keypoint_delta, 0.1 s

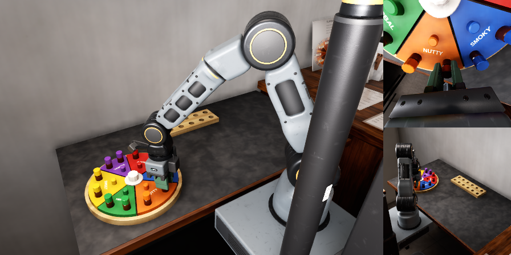R -99 558 597, 0 100 0, 32 0 95, 19. Base. Camera 621, -2 53 85, 100 3 0

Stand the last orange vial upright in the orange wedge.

R500500500495500485505500514 B500500500
